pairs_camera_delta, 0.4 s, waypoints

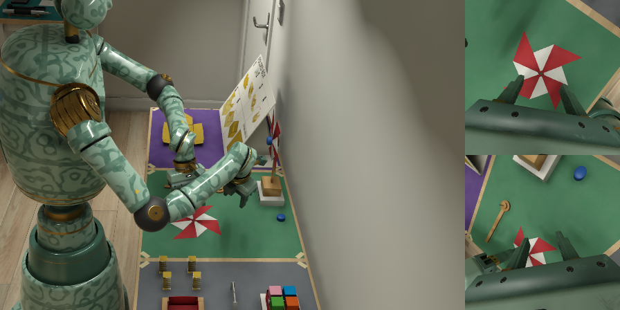R 7 129 1753, -7 58 81, 76 56 -33, 53. L -131 154 1793, 9 93 36, -92 21 -32, 72. Base. Camera 1162, 8 -84 -54

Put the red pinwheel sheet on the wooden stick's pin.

R: position x=+103 y=-4 z=+23 rotation rx=-4.5 ry=+10.3 rz=-5.4 | L: position x=+9 y=-11 z=-18 rotation rx=+8.3 ry=+18.9 rz=+17.0 | base forward=+0 left=+0 turn_left=+0.0
